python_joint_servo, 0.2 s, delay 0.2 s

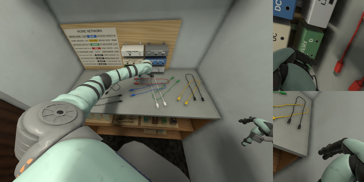R joints 23 33 -3 135 83 -142 85, 419 -249 195, 0 0 -100, 100 0 0, 81, tips 13 -10 103, 18 89 104, 3 90 105. L joints 56 43 -49 68 54 -105 87, 599 376 81, -22 38 -90, -86 -51 0, 60, tips 13 11 103, 13 -88 104, 5 -36 63. Torso joints 281. Base. Head 32 46. Camera 106 43 604, 52 37 -77, 53 -84 -5
right.servo_j([0.408, 0.569, -0.045, 2.359, 1.449, -2.470, 1.492])
right.gripper.move(0.081)
right.move_thumb(0.013, -0.010, 0.103)
right.move_index(0.018, 0.089, 0.104)
right.move_middle(0.003, 0.090, 0.105)
left.servo_j([0.976, 0.753, -0.860, 1.187, 0.945, -1.834, 1.523])
left.gripper.move(0.060)
left.move_thumb(0.013, 0.011, 0.103)
left.move_index(0.013, -0.088, 0.104)
left.move_middle(0.005, -0.036, 0.063)
torso.move(0.281)
base.move(0.000, 0.000, 0.000)
head.move(0.567, 0.805)

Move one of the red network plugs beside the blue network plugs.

left.servo_j([0.974, 0.744, -0.866, 1.171, 0.932, -1.815, 1.520])
left.gripper.move(0.054)
left.move_thumb(0.013, 0.006, 0.104)
left.move_index(0.013, -0.083, 0.105)
left.move_middle(0.005, -0.037, 0.063)
